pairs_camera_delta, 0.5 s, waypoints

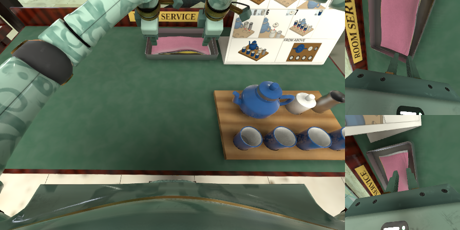R 126 -293 502, 1 8 100, -1 100 -8, 22. L -70 -295 502, -1 8 100, -1 100 -8, 22. Base. Head 0 63. Camera 1221, 0 -45 -89

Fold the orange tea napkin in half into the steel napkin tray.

R: position x=-28 y=-3 z=-43 rotation rx=-15.6 ry=-0.2 rz=-0.5 | L: position x=-27 y=-1 z=-45 rotation rx=-15.8 ry=-0.5 rz=-1.0 | base forward=+0 left=+0 turn_left=+0.0
